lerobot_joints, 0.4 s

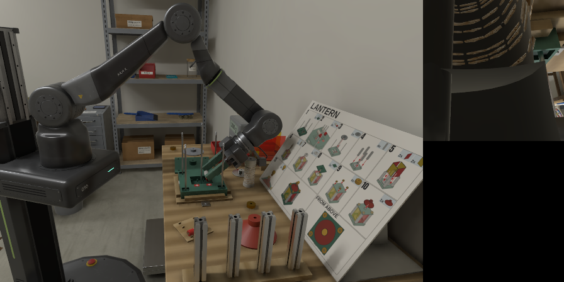R joints -18 65 66 -5 99 -5, 510 56 56, -70 -32 -64, 41 -91 0, 49. Torso joints 479. Base. Camera 688 -660 406, -22 92 -32, 97 24 3
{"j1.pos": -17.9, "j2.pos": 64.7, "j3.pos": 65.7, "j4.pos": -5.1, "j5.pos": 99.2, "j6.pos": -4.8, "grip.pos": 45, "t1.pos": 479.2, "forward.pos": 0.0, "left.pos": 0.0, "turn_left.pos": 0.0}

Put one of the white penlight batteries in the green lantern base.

{"j1.pos": -17.9, "j2.pos": 65.9, "j3.pos": 65.3, "j4.pos": -5.0, "j5.pos": 98.3, "j6.pos": -4.7, "grip.pos": 39, "t1.pos": 479.2, "forward.pos": 0.0, "left.pos": -0.1, "turn_left.pos": 0.0}
